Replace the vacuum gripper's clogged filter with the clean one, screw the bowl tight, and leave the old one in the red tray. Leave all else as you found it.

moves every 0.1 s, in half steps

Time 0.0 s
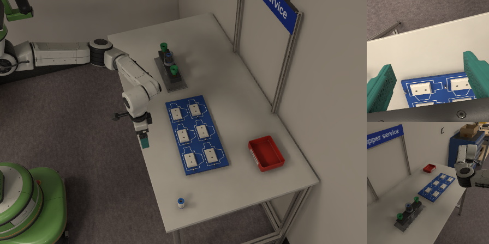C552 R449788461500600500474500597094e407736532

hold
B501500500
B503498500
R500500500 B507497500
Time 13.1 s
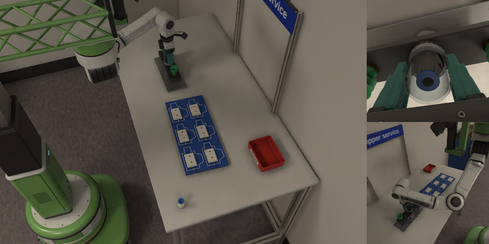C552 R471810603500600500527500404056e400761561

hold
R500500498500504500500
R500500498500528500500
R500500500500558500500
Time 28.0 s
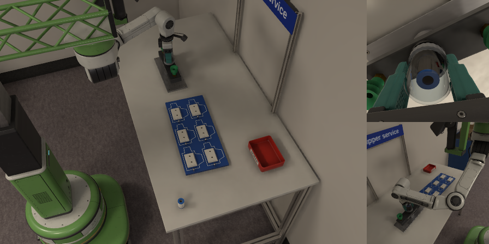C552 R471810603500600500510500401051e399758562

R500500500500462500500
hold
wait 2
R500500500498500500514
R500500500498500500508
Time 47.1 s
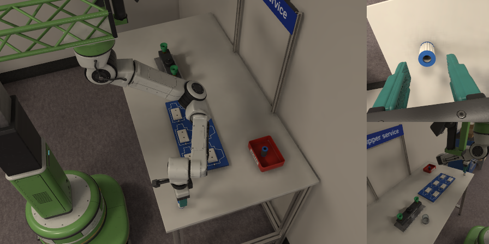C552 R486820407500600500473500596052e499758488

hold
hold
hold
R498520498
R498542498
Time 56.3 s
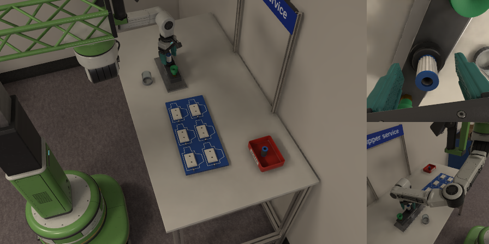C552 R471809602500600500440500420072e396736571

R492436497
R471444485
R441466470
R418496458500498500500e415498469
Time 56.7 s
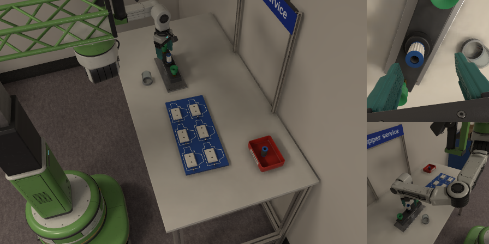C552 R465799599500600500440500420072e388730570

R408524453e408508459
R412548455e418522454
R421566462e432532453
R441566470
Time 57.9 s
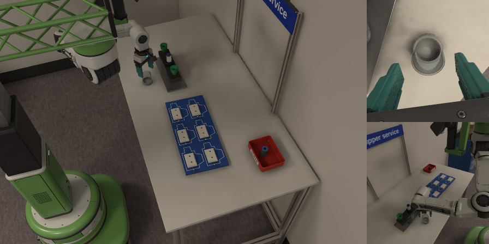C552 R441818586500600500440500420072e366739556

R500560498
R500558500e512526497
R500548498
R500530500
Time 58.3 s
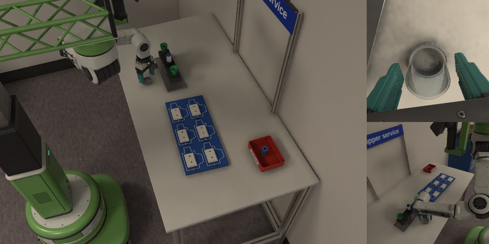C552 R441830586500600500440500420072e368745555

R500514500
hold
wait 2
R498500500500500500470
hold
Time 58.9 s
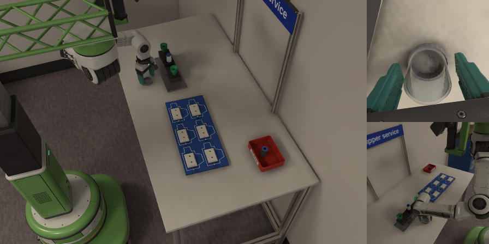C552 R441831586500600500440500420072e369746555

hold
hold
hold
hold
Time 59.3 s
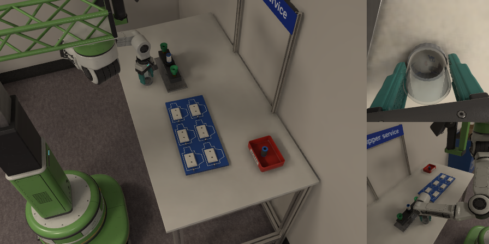C552 R441831586500600500440500420052e369746555

hold
hold
R500486500
R500462500500498500500
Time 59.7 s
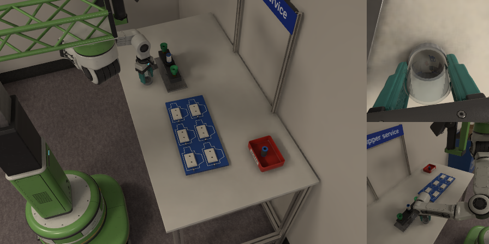C552 R441829586500600500440500420051e368746555

R500428500500486500500
R500396500500470500500e483452508
R506378503500458500500e490444515
R517376508498454500500e506446523
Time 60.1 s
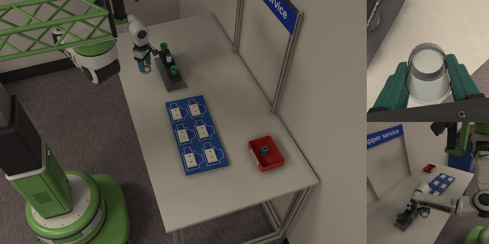C552 R441807587501600500461501408051e365737556

R542396520498452500500
R573430535500454502500
R596464548500454502500e593488556
R607488553500454500500e609496553
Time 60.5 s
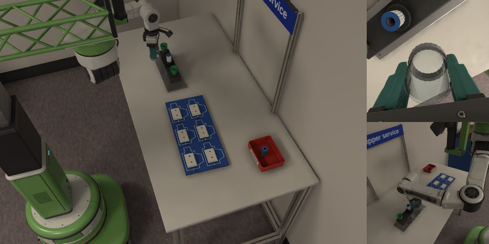C552 R457793595500600499494499400051e377731566

R597498550500460498500e600502540
R575500538502470498500
R544500523502480498500
R517502510
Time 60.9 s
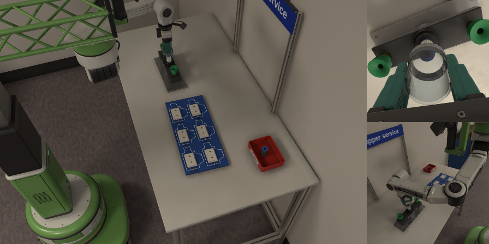C552 R471793602500600500514499401051e394731572

R504500502
hold
hold
R500520502500498500500
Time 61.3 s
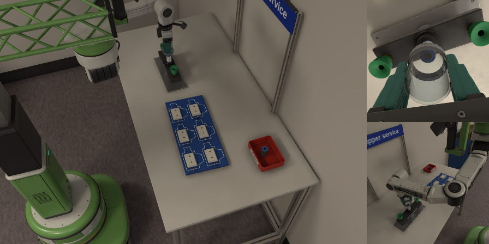C552 R471794603501600500514500401051e394731572

R500542502500496502500
R500556500500496500500
R500558498500494500500e503528492
R498546500e503520494
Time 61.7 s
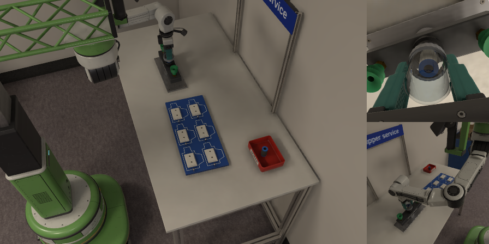C552 R471805603500600499518499402051e395737571

R500532500502496500500e502514496
R500522500
R500516500500504500500
R500508498500528500500
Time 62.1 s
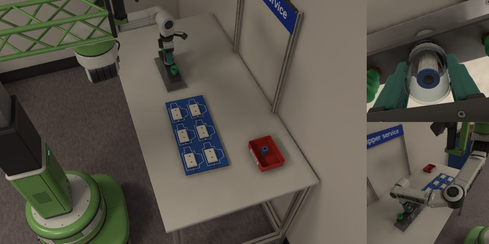C552 R471810603500600500516500401051e396740570

R500502500500558500500
R500502500500590500500e500486504
R500502500500612500500
R500502500500620500500e501480506
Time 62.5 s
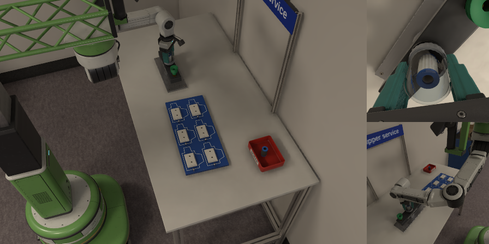C552 R471810603500600500450500414051e396737571

R500502500500620500500
R500502500500622500500e503482506
R500502500500622500500
R500502500500622500500e502486504
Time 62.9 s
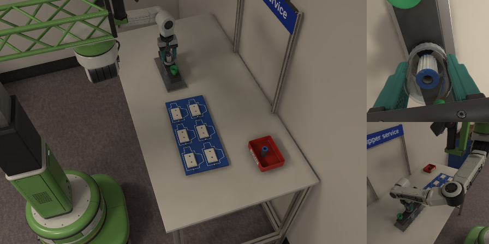C552 R471810603500600500401500484051e396734572

R500502500500622500500
R500502500500622500500e504486504
R500502500500622500500
R500502500500622500500e506486505
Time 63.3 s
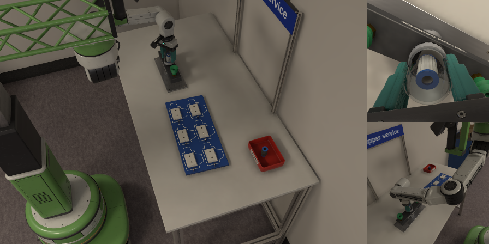C552 R471810603500600500426500567051e397731573

R500502500500620500500
R500502500500620500500
R500502500500622500500e504494502
R500502500500622500500
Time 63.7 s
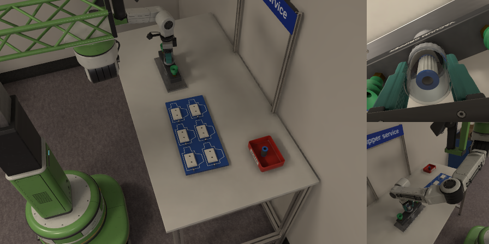C552 R471810603500600500506500600051e397729574

R500502500500620500500e502490502
R500502500500620500500
R500502500500622500500e502490502
R500502500500622500500
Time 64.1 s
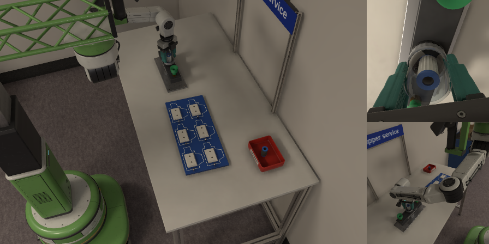C552 R471810603500600500581500558051e397727574

R500502500500622500500e504492502
R500502500500622500500
R500502500500620500500e504492502
R500502500500620500500
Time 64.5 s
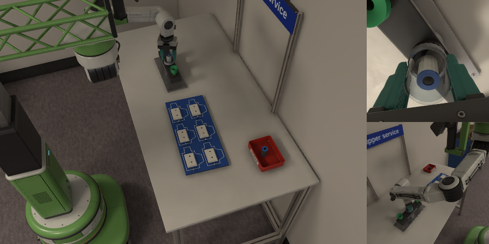C552 R471810603500600500597500474051e398725575

R500502500500618500500
R500502500500596500500e500498500
R500502500500570500500
R500502500500538500500
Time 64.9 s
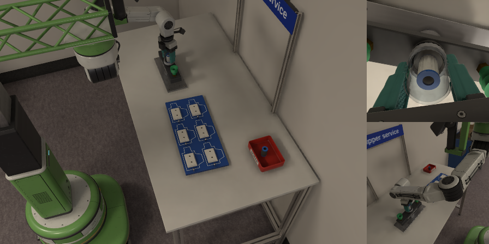C552 R471810603500600500563500422051e398725575

R500502500500514500500
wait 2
R500502500500498500514
R500502500500498500508
hold
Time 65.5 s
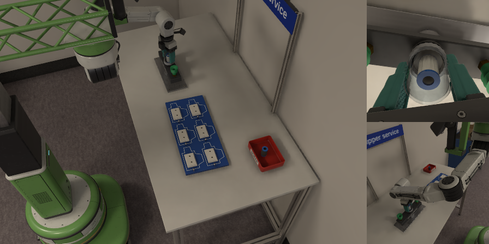C552 R471810603500600500560500420051e398725575

hold
hold
R500498500500500500500
R500498500500496500500
R500498500500470500500
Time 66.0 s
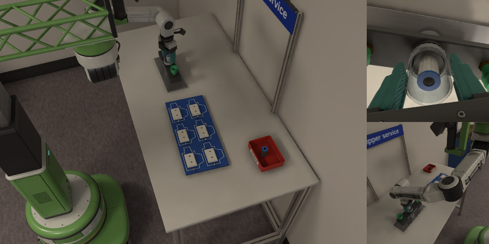C552 R471810603500600500561500421059e398725575

R500500500500440500500e500498500
R498500500500410500500
R500498500500388500500e500502500
R500498498500380500500
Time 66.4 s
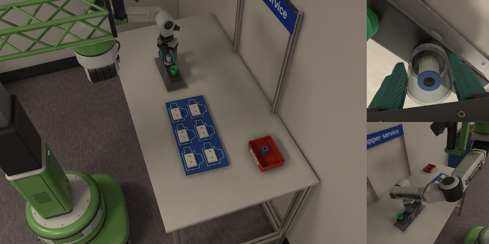C552 R471810603500600500596500471059e398725575

R500498500500378500500e500502500
R498500500500378500500
R500500500500378500500
R500500498500378500500e498510498
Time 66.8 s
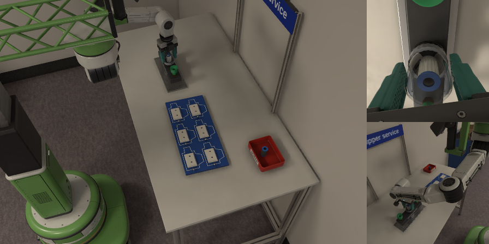C552 R471810603500600500583500556059e397727574

R500498500500378502500
R500498500500378502500e498504498
R500500500500378500500
R500498500500378500500e496506498
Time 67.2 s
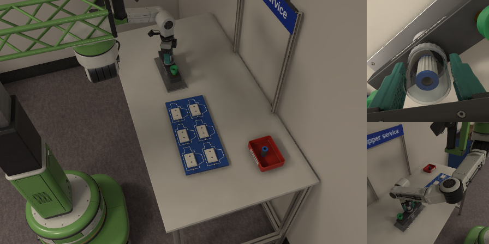C552 R471810603500600500507500600059e397729574

R500498498500378500500
R500498500500380500500e496506498
R500500500500378500500
R500500500500378500500e498508498
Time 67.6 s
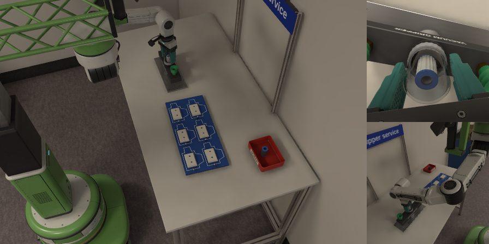C552 R471810603500600500427500568059e397731573

R500500498500378500500
R498498500500378500500e498510498
R500498500500378500500
R500498500500378500500e498512496
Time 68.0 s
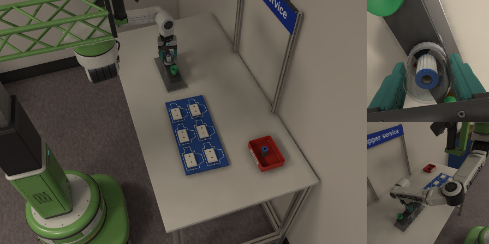C552 R471810603500600500401500485059e396733572

R500500498498378500500
R500500500500378500500e498514496
R500500500500378500500
R500498500500380500500e498514496
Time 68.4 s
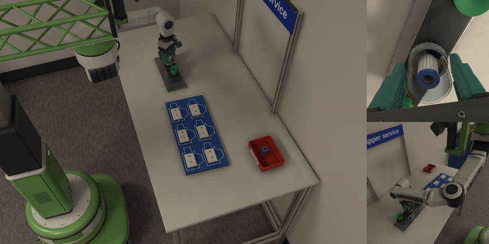C552 R471810603500600500450500413059e396736571

R500498500500384500500
R500500498500402500500
R500500498500428500500e500512496
R500498500500462500500
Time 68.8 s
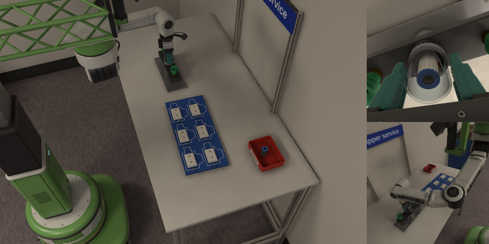C552 R471810603500600500519500402059e396740570

hold
R500500500
hold
R500500500500500500483
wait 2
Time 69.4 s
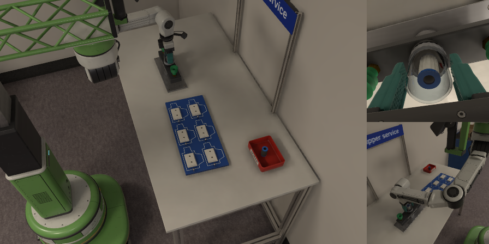C552 R471810603500600500525500403059e396740570

hold
hold
hold
R500500500500504500500
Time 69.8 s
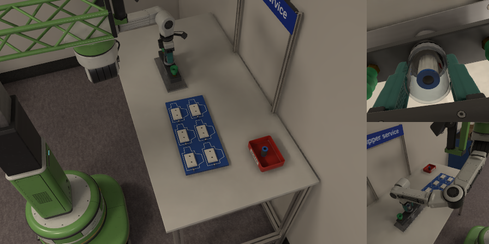C552 R471810603500600500525500403051e396740570

R500500500500530500500
R500500500500560500500e500488504
R500500500500590500500
R500500500500610500500e501480506
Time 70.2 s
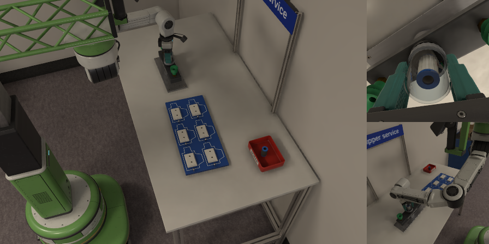C552 R471810603500600500485500401051e396738571

R500500502500620500500
R500500502500622500500e501480506
R500500502500620500500
R500500502500620500500e500484504
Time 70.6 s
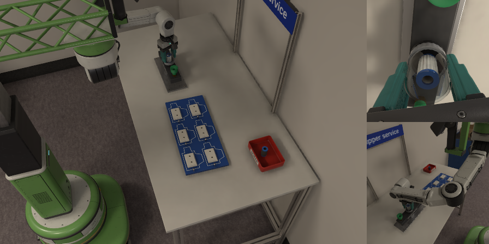C552 R471810603500600500414500449051e396734572

R500500500500622498500
R500500502500622498500e500484504
R500500502500622498500
R500500502500620498500
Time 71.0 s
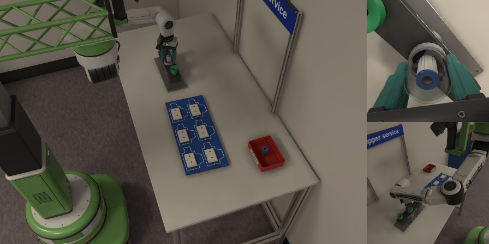C552 R471810603500600500406500535051e397731573

R500498500500620498500e500490502
R500498500500622498500
R500498500498622500500e502488502
R500498500498620500500
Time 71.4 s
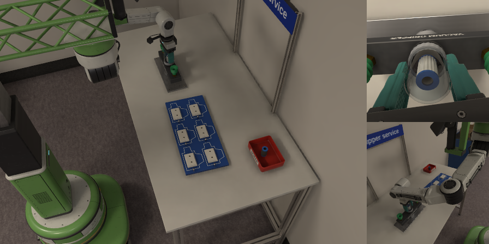C552 R471810603500600500469500595051e397729574

R500498500498620500500e500488502
R500498500498622500500
R500498500498622500500e502490502
R500498500498622500500
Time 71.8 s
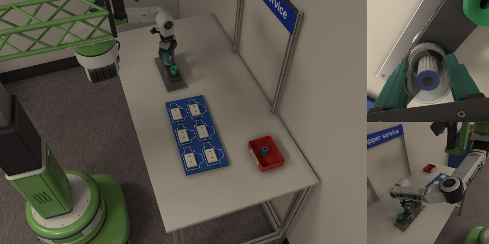C552 R471810603500600500554500584051e397727574

R500498500498622500500e504490502
R500498500500622500500
R500498500500622500500
R500498500500620500500e504494502
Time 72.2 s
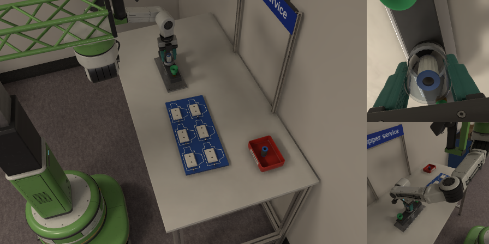C552 R471810603500600500599500510051e397726574

R500498500500620500500
R500498500500618500500e504492502
R498498500500598500500
R498498500500570500500
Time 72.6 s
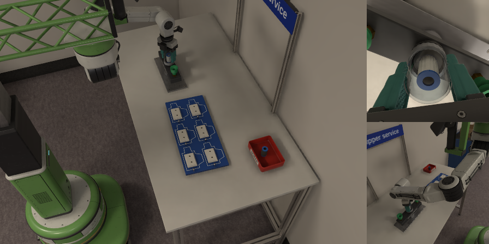C552 R471810603500600500576500434051e398725575

R498498500500538500500
hold
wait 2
R500498500500500500514
R500498500500500500508
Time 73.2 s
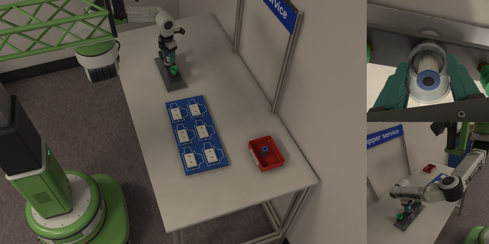C552 R471810603500600500563500423051e398725575

hold
hold
hold
hold
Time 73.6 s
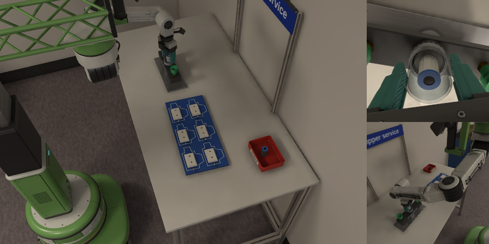C552 R471810603500600500563500423059e398725575

R500500500500484500500
R500500500500456502500e500496500
R498500500500424502500
R500500500500398500500e500500500
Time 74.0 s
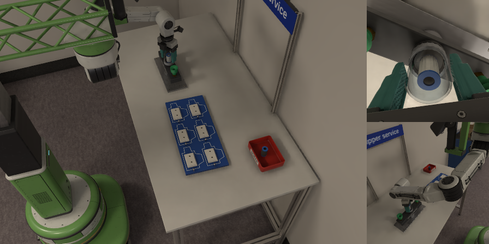C552 R471810603500600500584500445059e398725575

R500500500500384500500
R500498500500380500500
R500498498500380500500e500504500
R498500500500378500500
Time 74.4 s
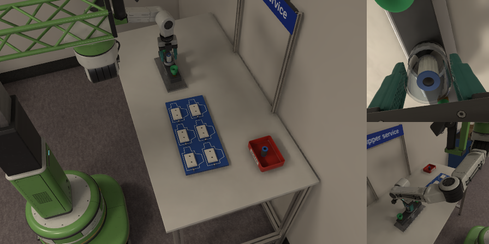C552 R471810603500600500596500529059e398726574

R500500500500378500500
R500500500500380502500e498506498
R500498498500380502500
R500500498500378500500e502504500
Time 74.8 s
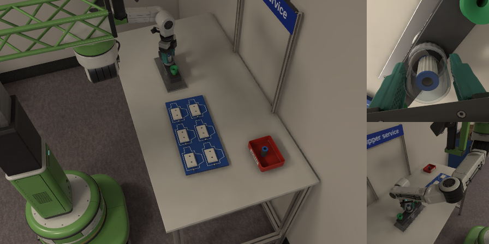C552 R471810603500600500538500592059e397728574

R500500500500378500500
R500498500500380500500
R500498500500380500500e498508498
R500500500500378500500
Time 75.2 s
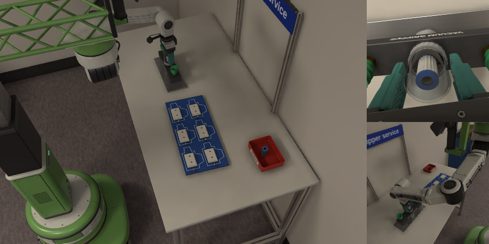C552 R471810603500600500452500588059e397730573

R500500500500378500500e498508498
R498500500500378500500
R500498500500380500500e500510498
R500500498500380500500
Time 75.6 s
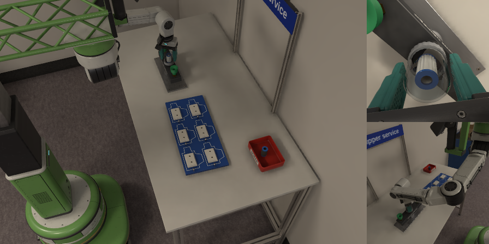C552 R471810603500600500402500517059e396732573

R500500500500378500500e502510498
R500500500498378500500
R500498500500380500500
R498500498500380500500e498514496
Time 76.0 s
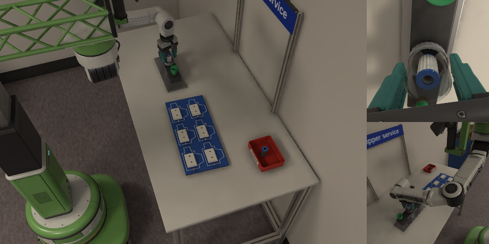C552 R471810603500600500425500434059e396735572

R500498498500378500500
R500500500500378500500
R500500500500392500500e498514496
R500500500500416500500
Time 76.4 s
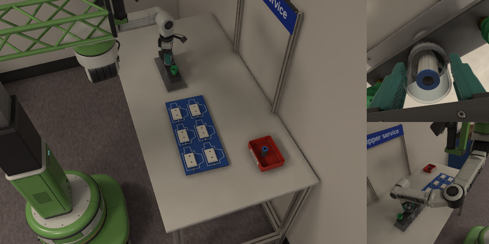C552 R471810603500600500501500400059e396739571

R500498500500448500500
R500498500500476500500
hold
hold
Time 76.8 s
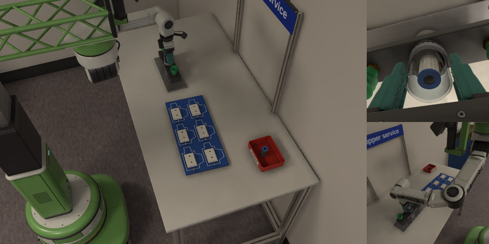C552 R471810603500600500525500403059e396739570

R500500498
hold
hold
R500500498
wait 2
R500500500
hold
R500500500500500500483
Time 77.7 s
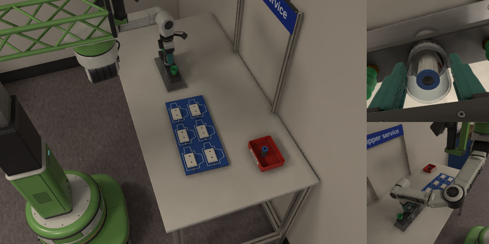C552 R471810603500600500525500403059e396740570

hold
hold
hold
hold
hold
